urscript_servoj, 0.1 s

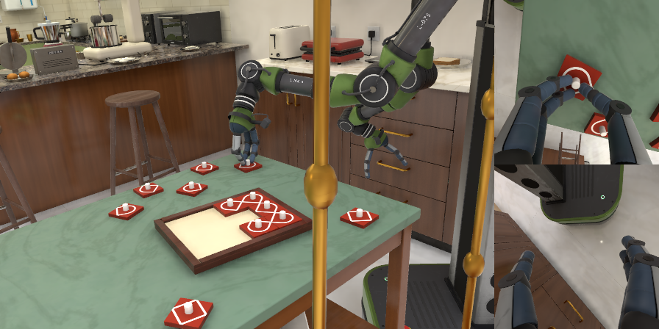R joints 49 -7 68 -32 -111 -56, 128 -356 610, -29 33 -90, 96 9 -28, 126, tips 0 -75 146, 12 74 147, -12 74 147. L joints -21 26 73 -40 -92 -101, 619 85 836, 0 0 -100, 47 88 0, 6, tips 0 11 146, 12 -14 147, -12 -9 146. Torso joints 628. Base. Camera 480 1286 1293, 10 -93 -36, -99 -8 -7
servoj([0.8465, -0.1255, 1.1828, -0.5623, -1.9376, -0.9791]) # right
rq_move(0) # right
set_thumb([0.000, -0.075, 0.146]) # right
set_index([0.012, 0.074, 0.147]) # right
set_middle([-0.012, 0.074, 0.147]) # right
servoj([-0.3720, 0.4486, 1.2689, -0.6899, -1.6065, -1.7553]) # left
rq_move(244) # left
set_thumb([0.000, 0.011, 0.146]) # left
set_index([0.012, -0.014, 0.147]) # left
set_middle([-0.012, -0.009, 0.146]) # left
set_torso([0.628])
set_base([0.000, 0.000, 0.0000])

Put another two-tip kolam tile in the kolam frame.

rq_move(243) # left
set_thumb([0.000, 0.013, 0.146]) # left
set_index([0.012, -0.014, 0.146]) # left
set_middle([-0.012, -0.004, 0.146]) # left
set_base([0.000, 0.000, 0.0004])
